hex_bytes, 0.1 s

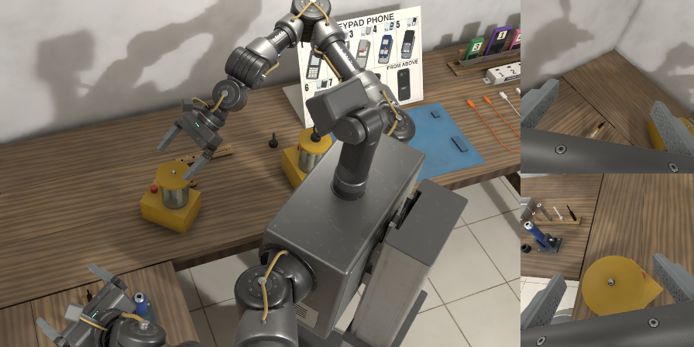R -131 1185 1009, -61 63 -47, -61 0 79, 104. L -262 992 528, -67 40 63, 60 -21 77, 110. Base. Camera 1405, 5 77 64, 100 -7 0

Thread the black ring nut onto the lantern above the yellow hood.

7C28037D98227D57E40ED800800800800800800000800800800
